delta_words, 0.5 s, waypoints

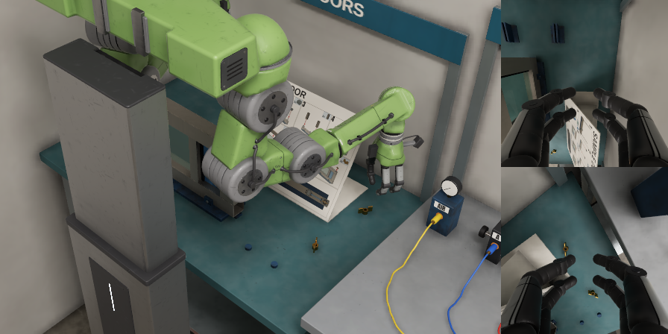R 350 1205 1373, 0 100 0, 29 0 -96, 25, tips 18 -20 147, 18 21 147, -18 21 146, -18 -20 146. L -98 1044 1826, -1 100 0, 68 1 73, 25, tips 18 20 147, 18 -21 146, -18 -20 146, -18 21 147. Base. Camera 2121, 1 64 77, 100 -1 0

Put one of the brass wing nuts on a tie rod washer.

R left 18 down 95 away 48 tipaway 10 cw 1 tipleft 3 open 1t500500500i500500500m500500500 L left 1 up 1 near 1 tipaway 0 close 1i500500500m500500500r500500500 B500500500
